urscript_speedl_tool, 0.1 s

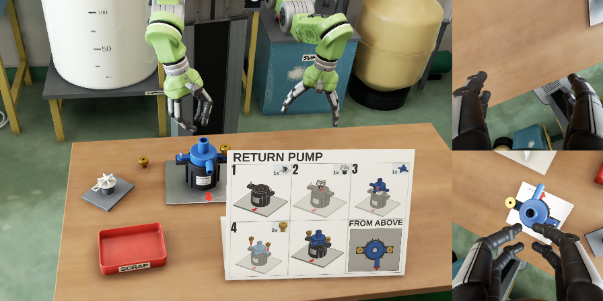R -38 792 1022, 29 95 -10, -81 19 -55, 14, tips 19 -15 146, 18 15 146, -18 14 146, -18 -14 146. L 286 847 1159, -10 99 -6, -96 -8 26, 126, tips 18 74 147, 18 -74 147, -18 -74 147, -18 74 147. Base. Camera 1833, 3 65 76, 100 -5 0

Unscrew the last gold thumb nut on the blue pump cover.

speedl(in_tool([0.100, -0.150, 0.008, -0.64, -0.62, 0.49]), a=5) # right
rq_move(224) # right
set_thumb([0.000, 0.000, 0.000]) # right
set_index([0.000, 0.000, 0.000]) # right
set_middle([0.000, 0.000, 0.000]) # right
set_ring([0.000, 0.000, 0.000]) # right
speedl(in_tool([0.000, 0.000, 0.000, 0.00, 0.00, 0.00]), a=5) # left
rq_move(0) # left
set_thumb([0.000, 0.000, 0.000]) # left
set_index([0.000, 0.000, 0.000]) # left
set_middle([0.000, 0.000, 0.000]) # left
set_ring([0.000, 0.000, 0.000]) # left
set_base([0.000, 0.000, 0.00])
